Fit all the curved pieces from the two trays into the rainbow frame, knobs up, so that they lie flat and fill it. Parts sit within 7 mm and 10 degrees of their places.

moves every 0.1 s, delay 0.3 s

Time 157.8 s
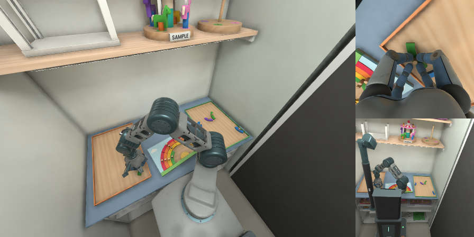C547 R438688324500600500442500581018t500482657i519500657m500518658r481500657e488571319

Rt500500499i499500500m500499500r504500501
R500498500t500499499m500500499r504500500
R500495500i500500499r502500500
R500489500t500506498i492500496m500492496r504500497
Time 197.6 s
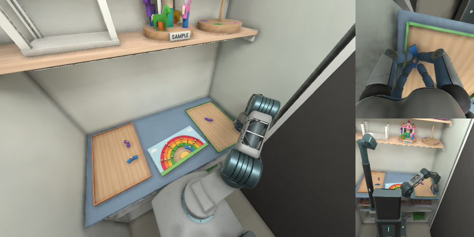C547 R625687401504600503401504516024t500479658i522500657m500522657r479500657e589586345

R500501500t500506500i496500500m500495500r505500500
Rt500506499i496500500r505500500
Rt500501499i495500500m500501500r502500500
R500499500t500500499i495500500m500501500r500500499
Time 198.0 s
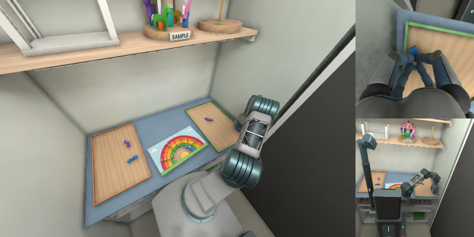C547 R625689401504600503401504516011t500486658i517500657m500516657r484500657e590587346

R500495500t500506498i495500498m500493497r506500497
R500489500t500509496i491500495m500486494r512500494
R499483500t500509496i491500494r513500494
R497480498500503500500
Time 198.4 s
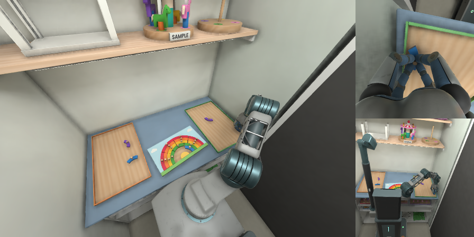C547 R625688401504600503401504516011t500487658i514500658m500516658r485500658e590587346

R493480497500506500500
R485483494500510500500
R476488492500514501500
R465492488500517501500t500508496i491500495m499487493r512500494
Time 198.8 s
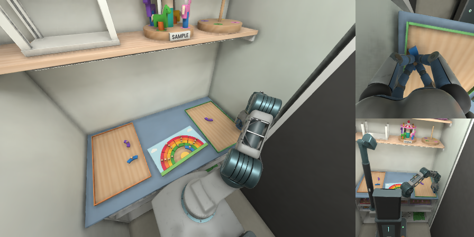C547 R624682401505600503402504517007t500488658i513500657m500515658r486500658e588583344

R457496484499518500500t500509496i489500494m499485492r514500493
R451498482499518500500t500510495i488500493m499483491r515500492e477479487
R448500481500517501500t500511494i487500492r516500491
R448501480500518501500m499483491
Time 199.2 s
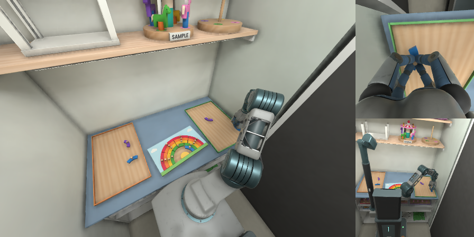C547 R612676396505600503408503539007t500488658i513500657m500515658r487500658e583574340

R447501480499518501500i488500493m499483491
R446500481499518501500t500510495m499483491
R447500480499518501500
R447500480500518501500
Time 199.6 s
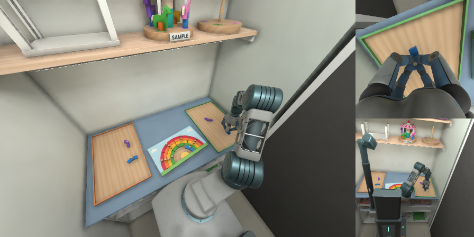C547 R591676388505600502421503561007t500489657i513500656m500515658r487500657e572566335

R447501481500518500500
R447501481499518500500
R447501481499517501500i488501493m499483490r516501491e479494492
R447501480500518501500i488501493m499483490r516501491
